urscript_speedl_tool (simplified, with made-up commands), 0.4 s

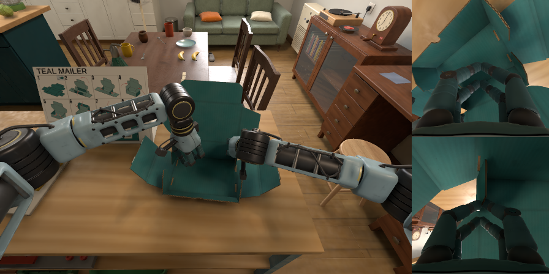R 112 501 421, 2 76 65, -100 -1 4, 0, tips 17 -4 128, 19 7 131, -19 4 129, -19 -5 130. L -51 478 354, 7 100 1, -72 4 69, 0, tips 19 7 129, 19 -5 129, -19 -7 129, -19 5 130. Base. Head 0 47. Camera 595, 0 73 68, 100 0 0

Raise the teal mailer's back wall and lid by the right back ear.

right: speedl(in_tool([-0.001, 0.000, 0.002, 0.00, 0.00, 0.00]), a=5)
right: rq_move(255)
right: set_thumb([0.000, 0.000, 0.000])
right: set_index([0.000, 0.000, 0.000])
right: set_middle([0.000, 0.000, 0.000])
right: set_ring([0.000, 0.000, 0.000])
left: speedl(in_tool([0.123, 0.087, -0.009, -0.09, 0.04, -1.26]), a=5)
left: rq_move(243)
left: set_thumb([0.000, 0.013, 0.005])
left: set_index([0.000, -0.022, 0.010])
left: set_middle([0.000, -0.024, 0.011])
left: set_ring([0.000, 0.024, 0.012])
set_base([0.000, 0.000, 0.000])
set_head([0.00, 0.00])
